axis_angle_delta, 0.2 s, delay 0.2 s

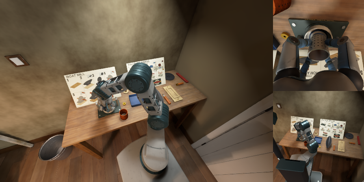R 540 156 88, 36 -1 -93, 69 68 26, 62, tips 0 -40 157, 41 0 157, 0 41 157, -40 0 157. Base. Camera 13 129 715, 63 -30 -72, -42 -91 0

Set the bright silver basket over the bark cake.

position: 0.0 0.0 -1.1; gripper: 4.8; thumb: 0.0 0.9 -0.2; index: -1.5 0.0 -0.4; middle: 0.2 -1.5 -0.4; ring: 1.3 0.0 -0.3
base: 0.0 0.0 0.0
